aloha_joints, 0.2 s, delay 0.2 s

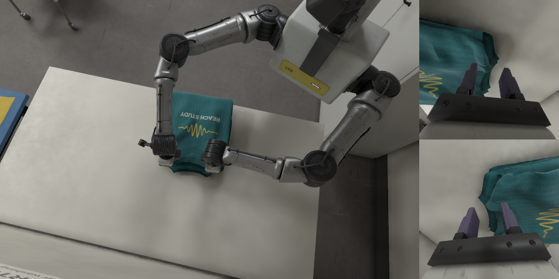R joints 96 32 -112 73 101 -74 -81, 638 -237 122, 0 0 -100, -87 -48 0, 45. L joints 88 0 -97 71 90 -82 9, 553 -87 122, 0 0 -100, 87 48 0, 45. Torso joints 278. Base. Camera 787 30 1138, -29 -18 -94, -60 80 3
[1.534, 0.009, -1.699, 1.233, 1.577, -1.435, 0.162, 0.48, 1.675, 0.560, -1.947, 1.271, 1.759, -1.294, -1.409, 0.48, 0.278, 0.000, 0.000, 0.000]

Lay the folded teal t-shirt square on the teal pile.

[1.524, 0.005, -1.696, 1.214, 1.582, -1.435, 0.145, 0.48, 1.668, 0.548, -1.949, 1.257, 1.758, -1.300, -1.411, 0.48, 0.278, 0.000, 0.000, 0.000]
